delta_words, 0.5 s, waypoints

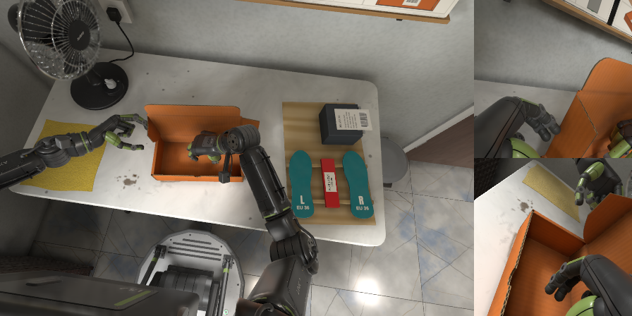R -93 758 280, -6 100 2, -96 -6 28, 41, tips 15 19 124, 23 75 125, 6 75 125, -10 40 66, -21 39 59. L -272 683 322, 86 50 -10, -20 14 -97, 48, tips 15 -15 124, 24 -78 126, 6 -78 125, -10 -40 66, -22 -40 59. Base. Camera 809, 1 94 35, 100 -1 0

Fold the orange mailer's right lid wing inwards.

R right 42 up 43 near 14 tipnear 1 cw 16 tipleft 14 close 1t500500500i500499500m500500500r500500500l500500500 L right 12 up 5 near 58 tipaway 3 cw 4 tipleft 10 close 1t500500500i500499500m500499500r500500500l501500501 B500500500
